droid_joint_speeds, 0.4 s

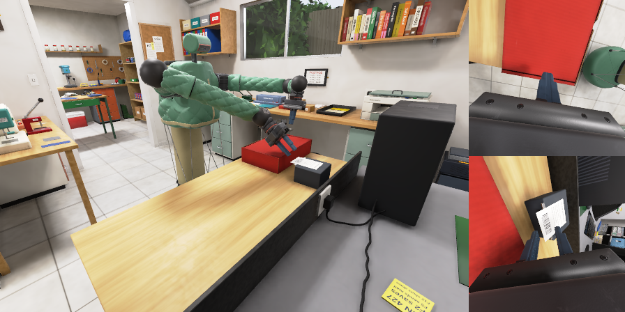R joints 106 38 -124 97 41 -46 -1, 982 -213 111, 78 0 -62, 62 0 78, 32. L joints 86 34 -81 94 93 -85 -31, 831 52 165, -1 -24 -97, -100 1 0, 0. Torso joints 576. Base. Camera 1409 -1026 468, -63 67 -39, 73 68 -2

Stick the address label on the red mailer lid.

[-0.01, 0.00, 0.00, 0.00, -0.01, 0.00, 0.00, 0.71, 0.00, 0.00, 0.00, 0.00, 0.00, 0.00, 0.00, 1.00, 0.000, 0.000, 0.000, 0.000]
